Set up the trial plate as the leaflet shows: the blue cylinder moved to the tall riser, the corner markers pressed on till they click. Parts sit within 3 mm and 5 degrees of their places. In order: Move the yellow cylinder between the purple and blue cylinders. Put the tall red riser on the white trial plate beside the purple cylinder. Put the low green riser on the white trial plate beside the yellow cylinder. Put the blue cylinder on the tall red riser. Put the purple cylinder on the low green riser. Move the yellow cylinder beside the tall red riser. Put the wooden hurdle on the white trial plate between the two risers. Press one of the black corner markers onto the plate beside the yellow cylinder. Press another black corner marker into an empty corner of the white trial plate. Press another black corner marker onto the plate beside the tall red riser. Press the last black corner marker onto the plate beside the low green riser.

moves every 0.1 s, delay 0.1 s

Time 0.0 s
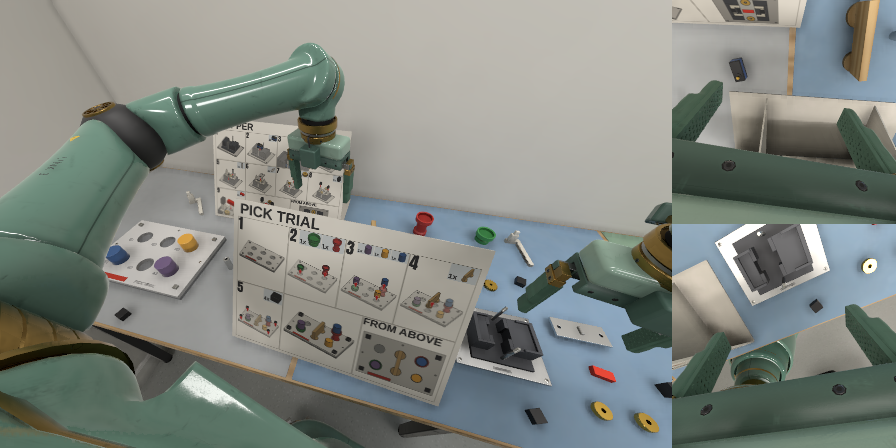C545 R583584281500600499591499458110e630537227 L494581352500600500591500458110e426540330 E525545

hold
R500499500
R500497499
R500495499e499493499 L500500499e500499499
R499493499e499489498 Le500497498
R499492499e498488498 Le500497498
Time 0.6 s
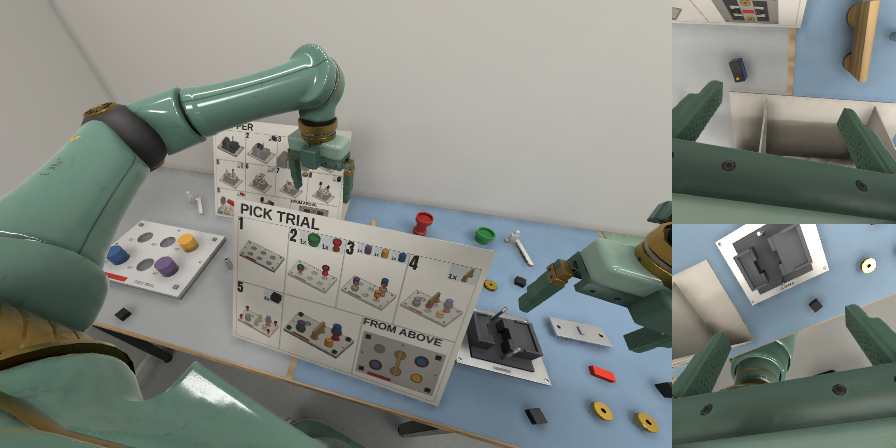C545 R584583281500600499591499458110e630536227 L494582352500600500591500458110e426540330 E525545

R500490499e498488498 Le500497497
R500488500e498486498 Le500496497
R499487500e497484498 Le500495497
R499485499e497483497 L499501499e500495496
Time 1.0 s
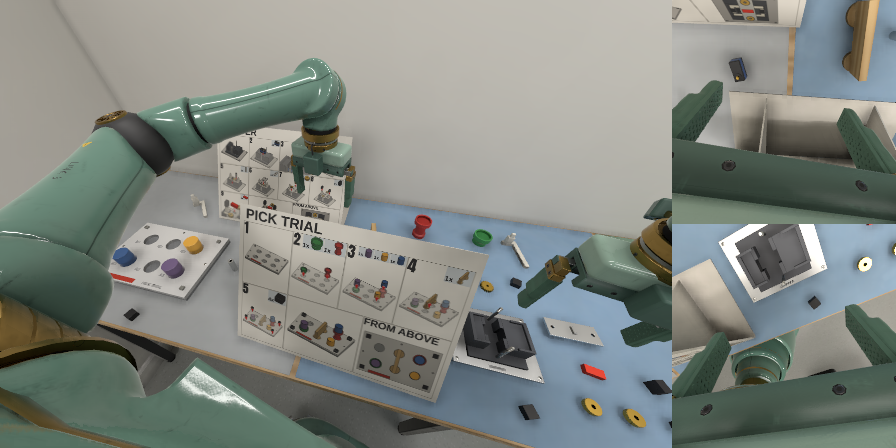C545 R584583283500600499591499458110e630535228 L495586354500600500591500458110e427543331 E525545

R500483499e497481496 Le500493495
R500482499e497480497 Le500493495
R500482500e497479497 Le500493495
R500480500e497477497 Le501492495
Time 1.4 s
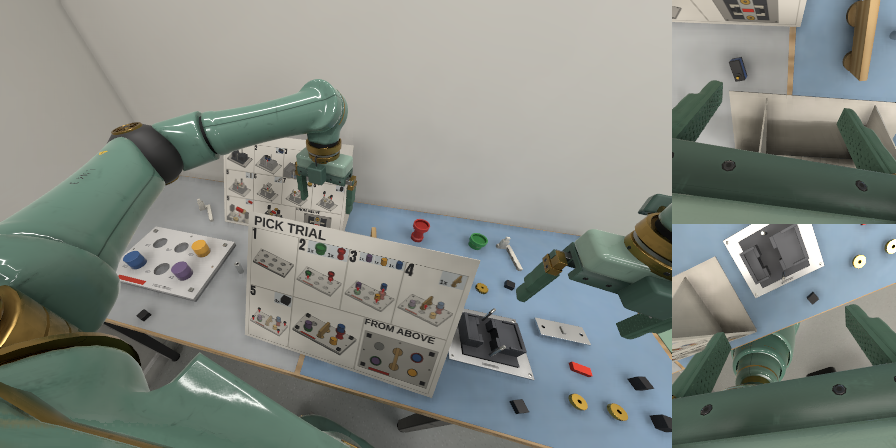C545 R586584285500600499591499458110e630534229 L496594357500600500591500458110e428548332 E525545

R499479500e497476497 L500500500e501491495
R499478499e497477497 Le501492495
R500478499e497477497 Le501492495
R500477500e497477497 Le501491495
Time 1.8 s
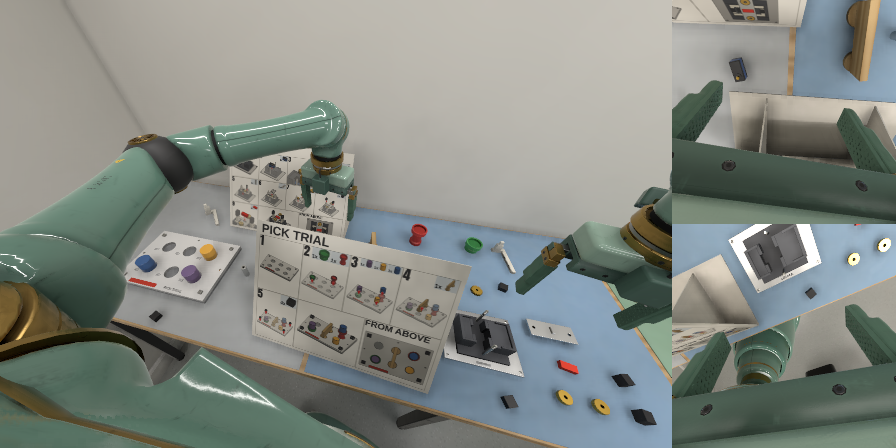C545 R587583288500600499591499458110e629533231 L497602359500600500591499458110e430553332 E525545

R500477500e497477498 L499500499e501491495
R500479500e497478498 Le501491495
R500480500e497478498 Le502492495
R500481499e498479498 Le502492495
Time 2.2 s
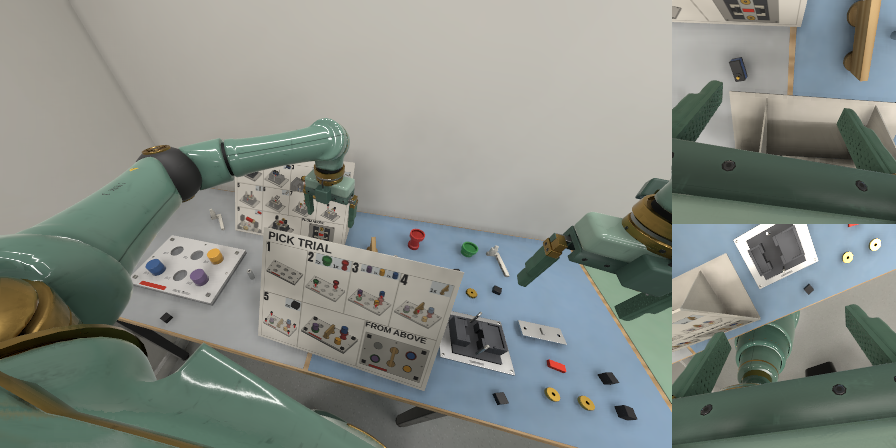C545 R588582290500600499591499458110e629531232 L498611362500600500591499458110e432557333 E525545

R500480499e498479498 Le502491495
R499481499e498479498 Le502490495
R499481500e498479498 Le503490495
R500481500e498479498 L500499499e503490495
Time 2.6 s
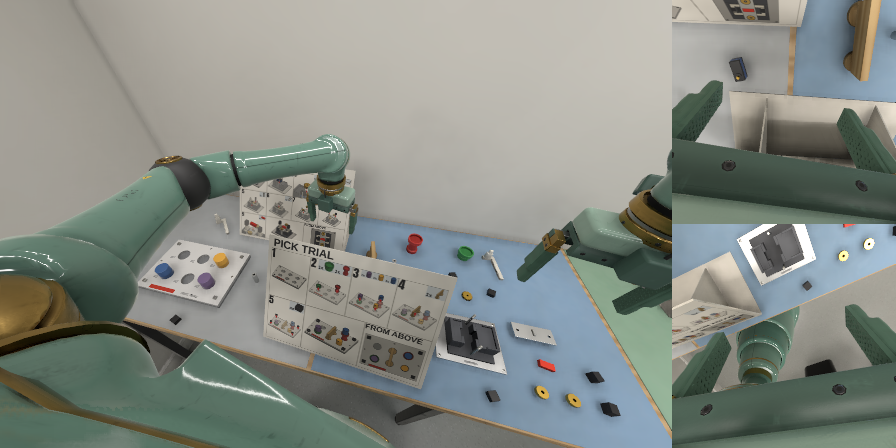C545 R589582292500600499591499458110e629530233 L499620364500600500591499458110e434562332 E525545

R500480500e498478498 Le503490495
R500481500e498479498 Le503490495
R500483500e498480499 Le503490495
R500484499e498481499 Le503490495
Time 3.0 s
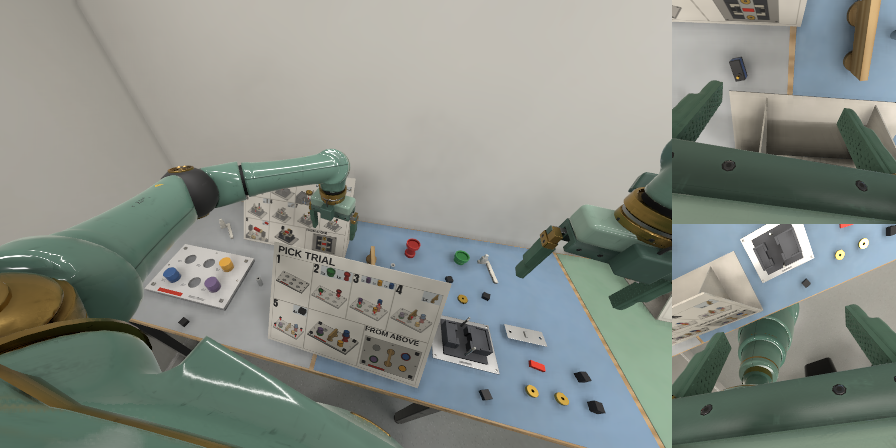C545 R590583294500600499591499458110e629530234 L500628365500600500591499458110e436566332 E525545

R499486499e499482499 L499499500e503490495
R499487500e499485499 Le503492496
R500489500e499488499 Le502494497
R500491499e499490499 Le502495498
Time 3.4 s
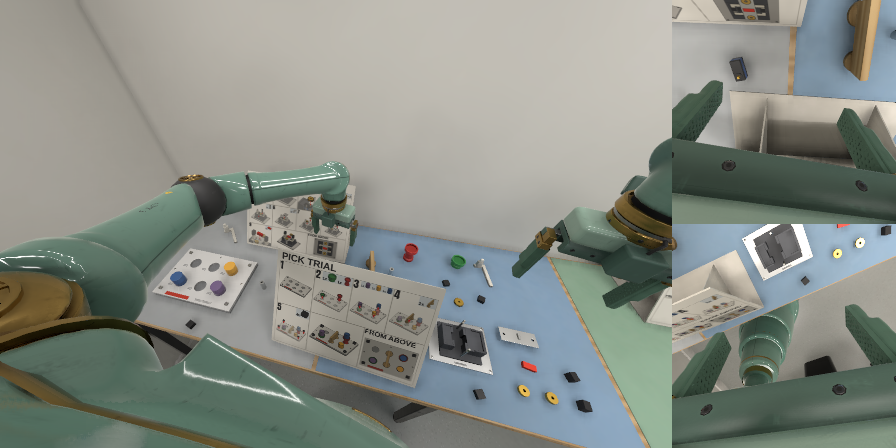C545 R590585295500600499591499458110e629530235 L501636367501600500591499458110e438570331 E525545

R500492500e500491498
R500494500e499493500 L500498499
R500496499
hold
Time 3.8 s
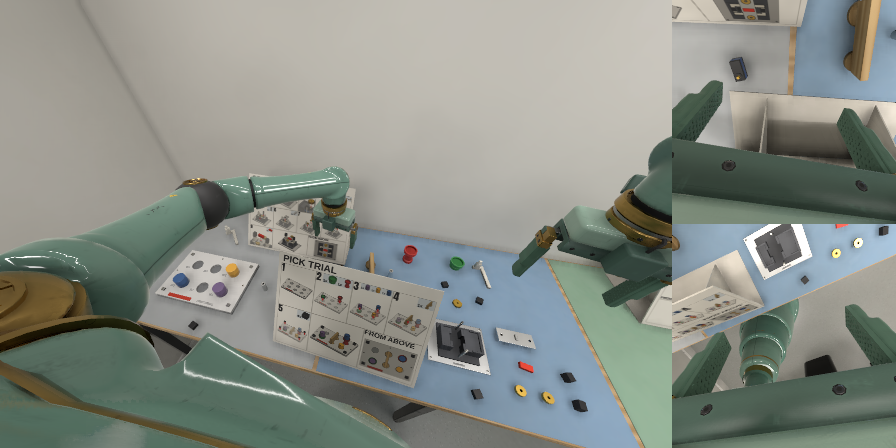C545 R591584296500600499591499458110e629529235 L501639367501600500591499458110e439571331 E525545

hold
hold
E491503
E468510
R500499500 E438519
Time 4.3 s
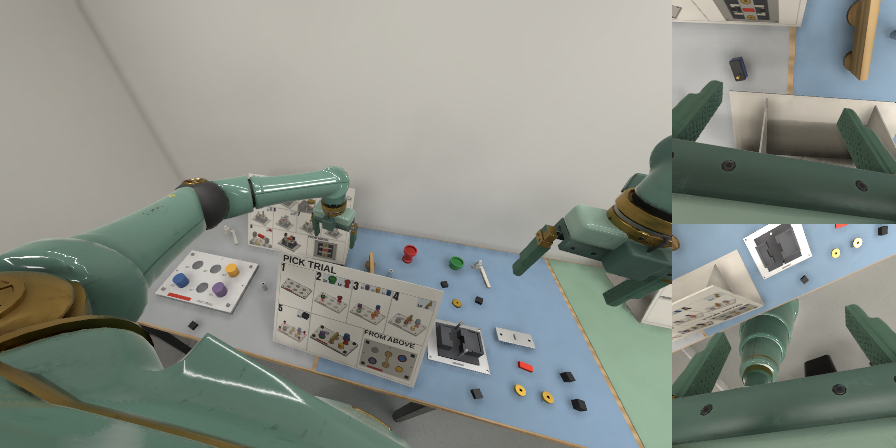C545 R590584296500600499591499458110e629529236 L500639367501600500591499458110e438571330 E525545

E416526
E414526
E435520
hold
